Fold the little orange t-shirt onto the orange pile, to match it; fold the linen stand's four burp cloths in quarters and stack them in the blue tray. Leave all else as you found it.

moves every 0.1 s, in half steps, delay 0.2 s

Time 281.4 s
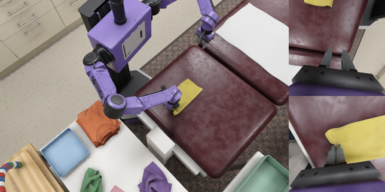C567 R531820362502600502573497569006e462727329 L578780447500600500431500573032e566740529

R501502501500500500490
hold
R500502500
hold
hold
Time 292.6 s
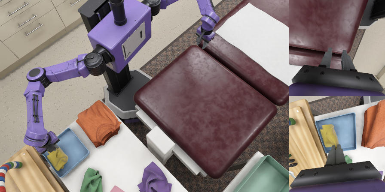C567 R382779295497600497573504569005e360743375 L578780447500600500431500573032e567741529

R535550533e498524520
R532548533503500497500e499528518
R523532522503500497500e499516513
Re499506507
R503504503
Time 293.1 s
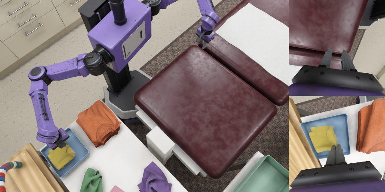C567 R389790302499600499573501569005e359748380 L578780447500600500431500573032e567741529

hold
hold
R517500517
R529500528
R514502514504500496500
R484506488508500491500
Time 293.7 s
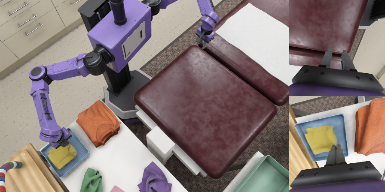C567 R391791304500600500573500568005e359747381 L578780447500600500431500573032e567741529

R462518464511500488500
R455528457511500488500e509518467
R455532457510500490500
R458534460510500490500
R461538463510500490500
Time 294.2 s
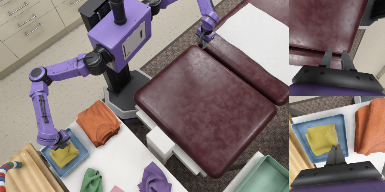C567 R387794300506600506573491568005e360749376 L578780447500600500431500573032e567741529

R464546465508500491500
R465550467507500490500
R467550468507500490500
R467550468508500491500
R470546471508500491500e523520458
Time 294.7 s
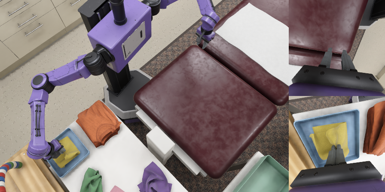C567 R379803292514598513571481567005e363752368 L578780447500600500431500573032e567741529

R478532479e518518470
R488516489e510512484
Re503504494
hold
hold
